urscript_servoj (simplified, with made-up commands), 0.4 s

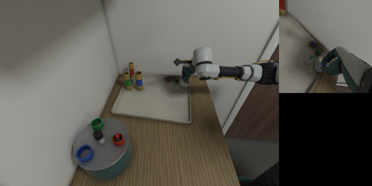R joints 12 53 106 17 -104 87, 416 -560 825, 0 -1 -100, 11 -99 1, 5, tips 16 36 125, 23 55 125, 6 56 126, -10 41 58, -21 40 53. Torso joints 240. Base. Camera 583 106 1325, 12 -74 -67, -99 -9 -9
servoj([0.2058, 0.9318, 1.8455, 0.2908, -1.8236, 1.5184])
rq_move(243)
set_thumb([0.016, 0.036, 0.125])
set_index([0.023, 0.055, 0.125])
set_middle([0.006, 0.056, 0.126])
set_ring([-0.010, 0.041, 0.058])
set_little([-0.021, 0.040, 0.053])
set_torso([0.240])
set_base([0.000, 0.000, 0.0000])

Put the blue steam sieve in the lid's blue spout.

servoj([0.4713, 0.7609, 1.7748, 0.1350, -1.8947, 1.1975])
rq_move(255)
set_thumb([0.016, 0.044, 0.122])
set_index([0.023, 0.052, 0.124])
set_middle([0.006, 0.051, 0.124])
set_ring([-0.010, 0.042, 0.057])
set_little([-0.021, 0.041, 0.052])
set_base([0.000, 0.000, 0.0001])
